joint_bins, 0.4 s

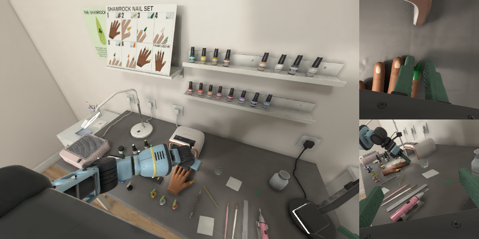R joints -16 47 11 92 -35 61 -102, 345 -383 162, 57 82 -7, 82 -57 -9, 110. L joints 57 21 -71 75 33 -59 -136, 556 102 28, 44 -12 -89, -23 -97 2, 16. Torso joints 504. Base. Head 19 38. Camera 113 28 692, 75 26 -61, 32 -95 0

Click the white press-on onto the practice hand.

128 128 128 128 128 128 128 255 126 155 132 173 129 108 141 51 128 128 128 128 128 128
